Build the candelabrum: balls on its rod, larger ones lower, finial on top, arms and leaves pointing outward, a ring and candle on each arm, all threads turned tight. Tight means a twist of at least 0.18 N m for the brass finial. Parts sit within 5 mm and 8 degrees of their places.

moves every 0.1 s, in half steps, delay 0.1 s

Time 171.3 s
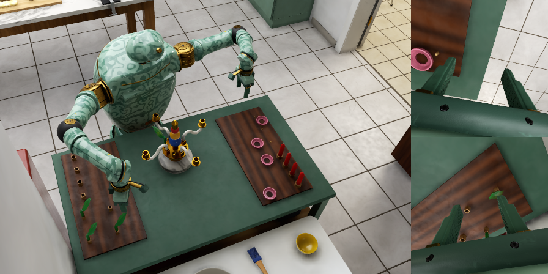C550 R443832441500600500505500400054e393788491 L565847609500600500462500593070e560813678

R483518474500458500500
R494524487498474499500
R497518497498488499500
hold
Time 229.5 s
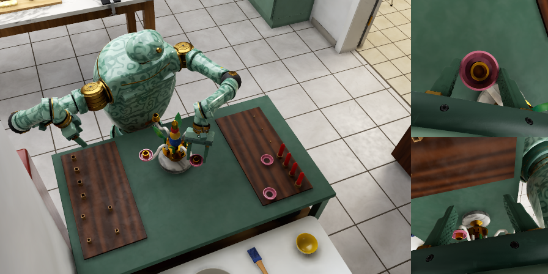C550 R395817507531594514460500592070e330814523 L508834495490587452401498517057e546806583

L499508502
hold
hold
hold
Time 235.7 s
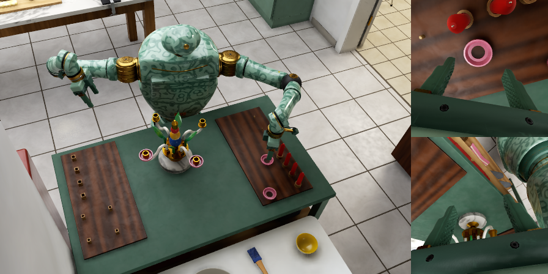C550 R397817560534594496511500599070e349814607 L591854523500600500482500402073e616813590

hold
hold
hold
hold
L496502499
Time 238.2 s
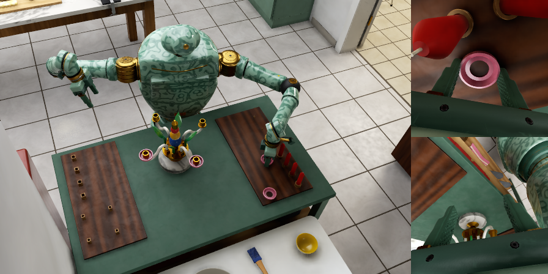C550 R397817560534594496511500599070e349814607 L591872524500600500481500402055e617821592

L500498500500500500490
L500498500500500500490
hold
L499500502
L499498502
L499486502
L500474500
L500470500
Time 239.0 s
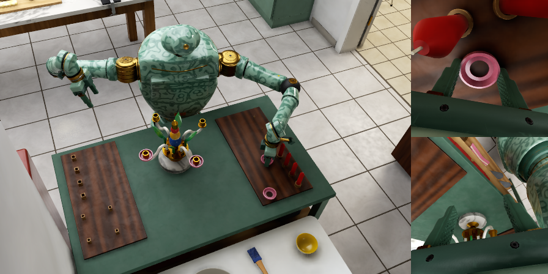C550 R397817560534594496511500599070e349814607 L591871524500600500481500402054e617820592

L500472500
L499484502
hold
hold
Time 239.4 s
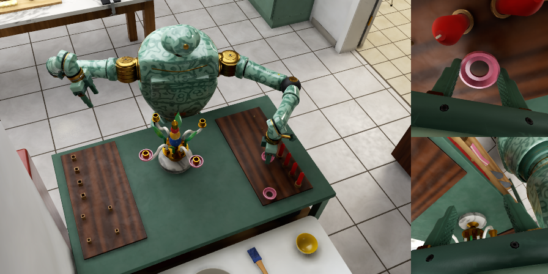C550 R397817560534594496511500599070e349814607 L591866524500600500481500402054e617818592

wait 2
L497474501
L491448503500502500500
L475426507500506500500
L459416510500512500500
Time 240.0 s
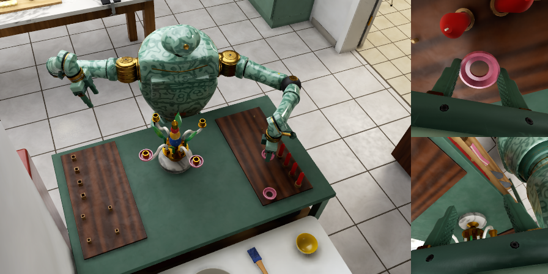C550 R397817560534594496511500599070e349814607 L590862524500600500481500402054e617816591

L446412512500518500500
L436416515500520500500
L429422517502522501500
L422428519501522503500
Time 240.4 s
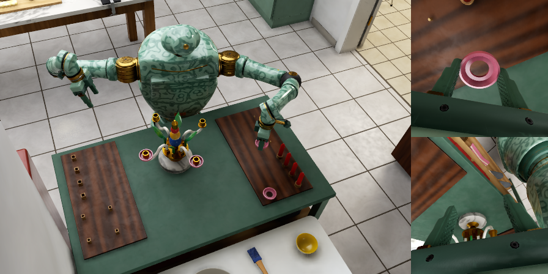C550 R397817560534594496511500599070e349814607 L579842527500600499469500405054e614807588

L418436520499522502500
L414442521500522500500
L409448521502522501500
L407454521501522503500
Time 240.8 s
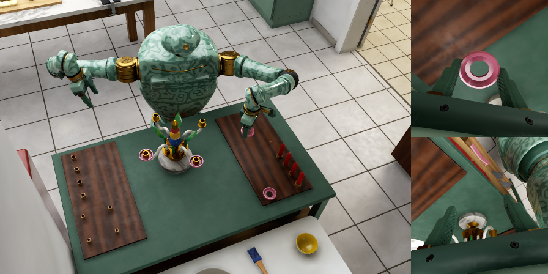C550 R397817560534594496511500599070e349814607 L561828531500600500453500412054e608798581

L405462522499524502500
L402466523499524502500
L400470525499522502500
L400476525500522500500
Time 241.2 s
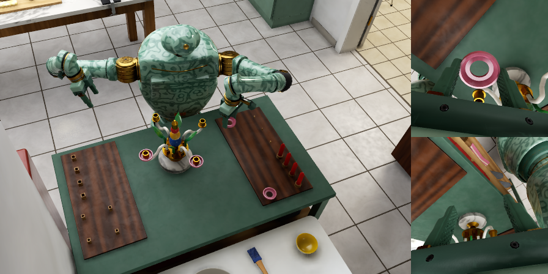C550 R397817560534594496511500599070e349814607 L540819536500600500438500421054e597792572

L398480524502522501500
L396480523501522503500
L396484523499522502500
L398486524499522502500
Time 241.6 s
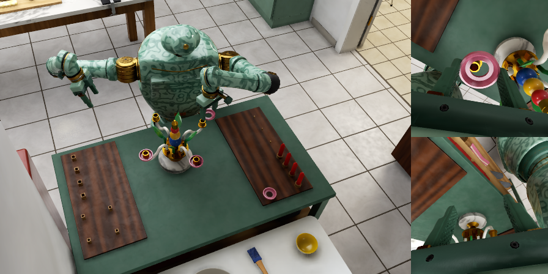C550 R397817560534594496511500599070e349814607 L518814541500600501426501432054e581787563

L398490524499522502500
L396494523499524502500
L396498523499524502500e409498482
L396504523501522503500e404506484
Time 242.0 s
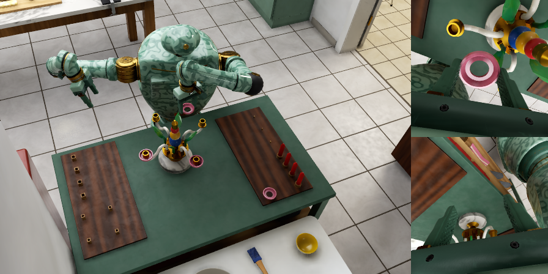C550 R397817560534594496511500599070e349814607 L496812546500600500416501446054e562783557

L398516522501522503500
L403528521499520502500
L410546519499518504500
L426558516499514504500
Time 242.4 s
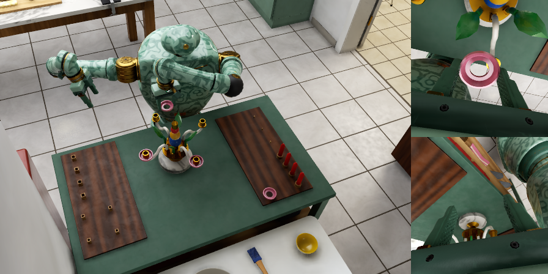C550 R397817560534594496511500599070e349814607 L473815552501600501408501461054e542785555

L455558509
L480548502499502502500
L496528501
hold
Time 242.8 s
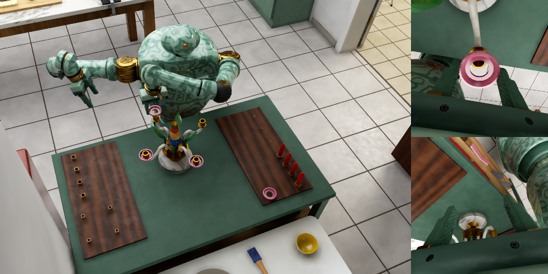C550 R397817560534594496511500599070e349814607 L462827554499600501406500467054e533792553

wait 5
L502500501
hold
hold
hold
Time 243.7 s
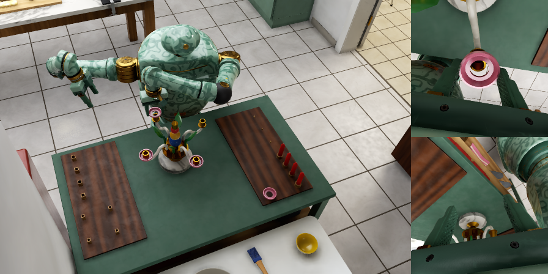C550 R397817560534594496511500599070e349814607 L463829554499600501406499467054e533794553

hold
L501502503499500497500
L503504503
L503506503497500497500
L501506503
L501506503499500497500
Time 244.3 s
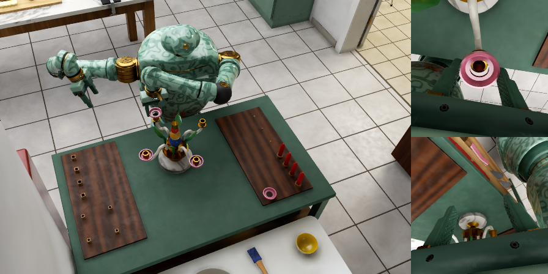C550 R397817560534594496511500599070e349814607 L463830554501600500406501467054e533793553

L502508501501500498500
L502510501
L500510500
L499508502
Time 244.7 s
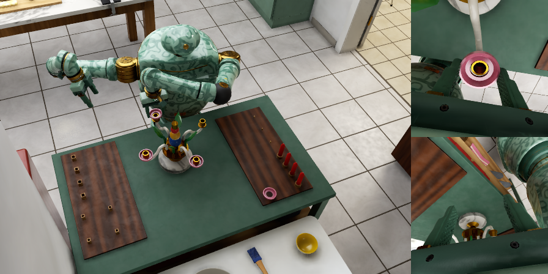C550 R397817560534594496511500599070e349814607 L463831554502600500406502467054e533794553

L500512500
L502498501
hold
hold
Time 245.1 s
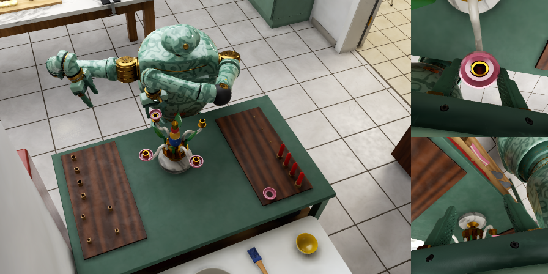C550 R397817561534594496511500599070e349814607 L463832554502600500406501467054e533795553

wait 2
L500500500
L499500502
L498502506499500502500
L498506506
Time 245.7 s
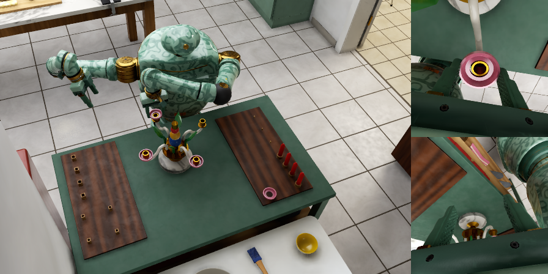C550 R397817560534594496511500599070e349814607 L463832554502600500406502467054e533794553

L499508504
L499508502
L499508502
L499510502
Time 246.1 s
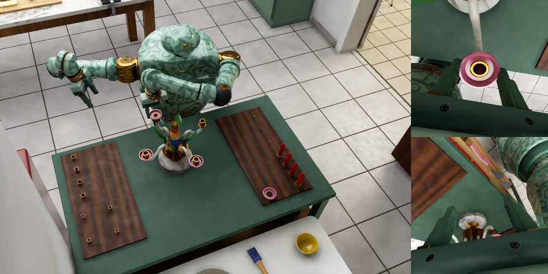C550 R397817560534594496511500599070e349814607 L463833555501600499406501467054e533796552

L499510502
L499510502
L499508502
L499508502
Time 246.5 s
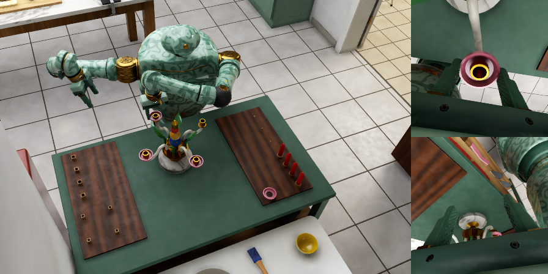C550 R397817560534594496511500599070e349814607 L463836555501600499406501467054e533797552

L499510502
L499510502
L501508503
L501506503
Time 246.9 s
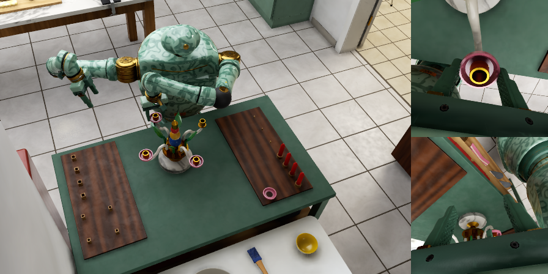C550 R397817560534594496511500599070e349814607 L463838555501600499406501467054e533799551

L500498500
hold
L499500502
hold
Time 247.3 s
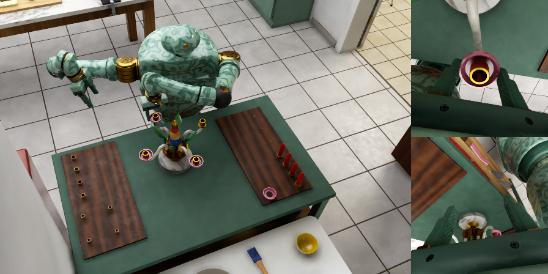C550 R397817560534594496511500599070e349814607 L463838555501600499406501467054e533799551

hold
hold
L499500502500500500516
hold
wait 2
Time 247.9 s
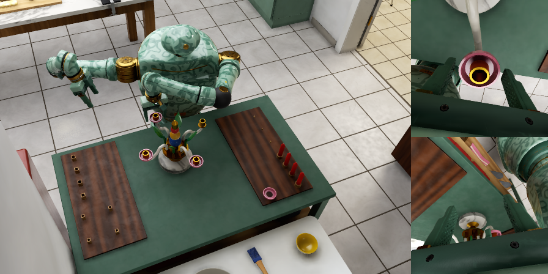C550 R397817560534594496511500599070e349814607 L463838555501600499406501467071e533799551

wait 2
L501494503
L501472503
L502444501500500500504
L503416499498498499500
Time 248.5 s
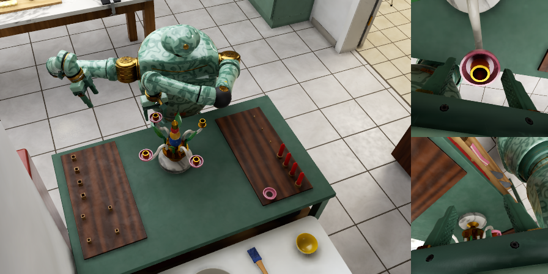C550 R397817560534594496511500599070e349814607 L463835555501600499406501467070e533797552

L508398496496496499500
L516394490494494498500
L528400484494494498500
L549412472492492498500
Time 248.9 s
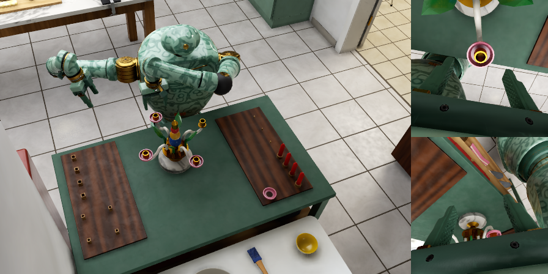C550 R397817560534594496511500599070e349814607 L465815554502600497407501464074e533781558

L567430461490490497500
L583464451490490497500
L591492445491490495500e571496500
L596510442491490495500
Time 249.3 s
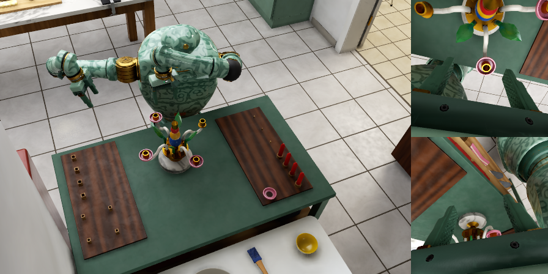C550 R397817561534594496511500599070e349814607 L478801545504599491409500458074e543770563

L594518442491490495500
L594524444490490493500
L593526446490488493500
L593528446492488493500
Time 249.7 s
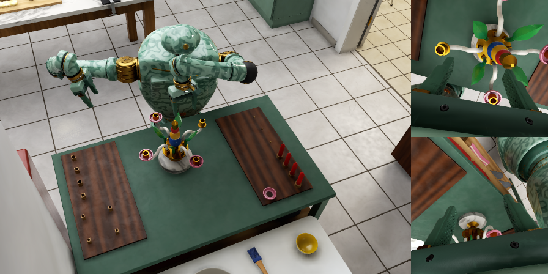C550 R397817560534594496511500599070e349814607 L499804533509598485412500452074e560773563

L591530445491490495500
L590532447491490495500
L593532446492490493500
L590532447492490493500
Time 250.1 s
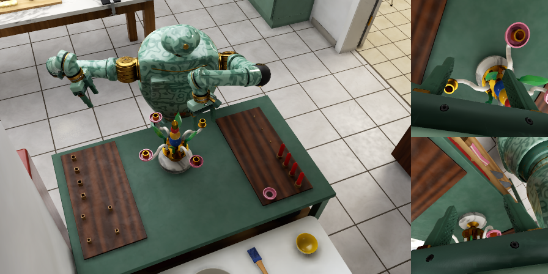C550 R397817560534594496511500599070e349814607 L519811520514597479417500444074e574777564

L588534446492490493500
L590536447492490493500
L590536447492490493500e539536504
L588538448490490493500
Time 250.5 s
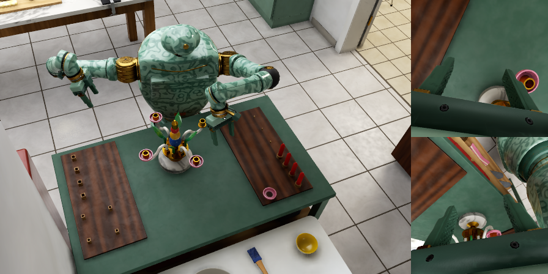C550 R397817560534594496511500599070e349814607 L539818508520595475421500438074e584783566

L588540448490490493500
L588542448492490493500
L586544448492490493500
L585548450492490493500
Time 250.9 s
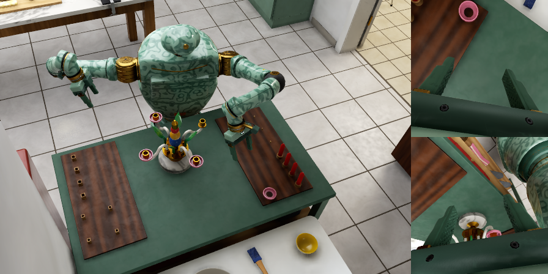C550 R397817560534594496511500599070e349814607 L558827497526592471426500433074e590791567

L583550451492490493500
L580554452492490491500
L575562455492490491500
L565572462494492494500
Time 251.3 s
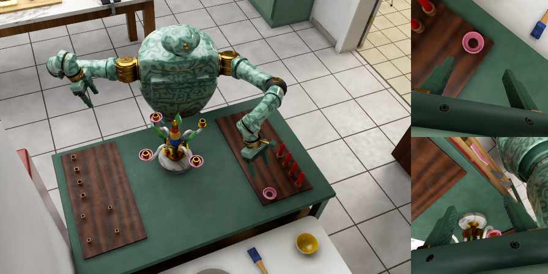C550 R397817560534594496511500599070e349814607 L577839486534589469431501427074e593799566

L552578468495494496500
L531568481
L511550491496500499500
L501524496
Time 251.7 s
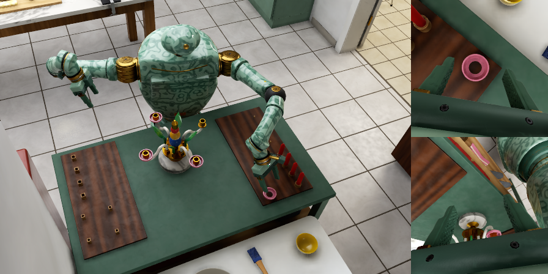C550 R397817560534594496511500599070e349814607 L589855479538587469435501424074e594808565

hold
hold
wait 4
L497498501
hold
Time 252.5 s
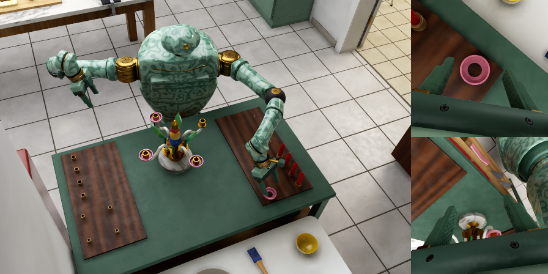C550 R397817560534594496511500599070e349814607 L589858479538587467435500424074e594811565

L499498502
hold
L501504503
L501518503
L503534503
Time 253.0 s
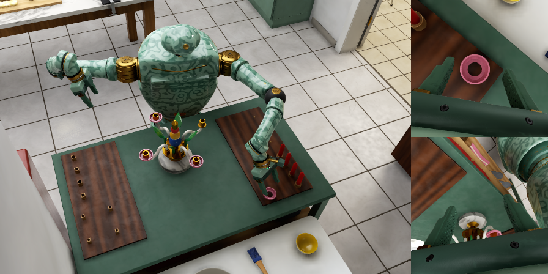C550 R397817560534594496511500599070e349814607 L589858479538587467435500424074e594811565

L503542503
L503542503
L501534503
L499528502
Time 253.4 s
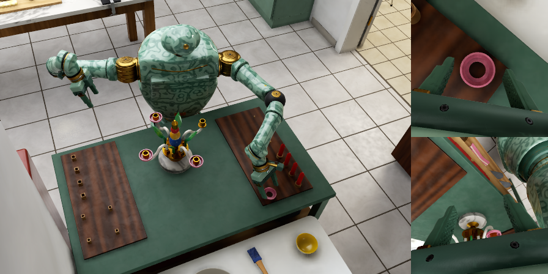C550 R397817560534594496511500599070e349814607 L589867479538587467435500424074e595815565

L499514502
L499504502
hold
L500498500500500500460
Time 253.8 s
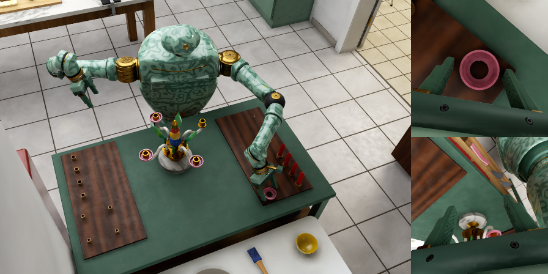C550 R397817560534594496511500599070e349814607 L589871479538587467435500424074e595817565

L500498500500500500460
L500498500500500500460
L499498502500500500490
L499498502500500500490
L502498501500500500490
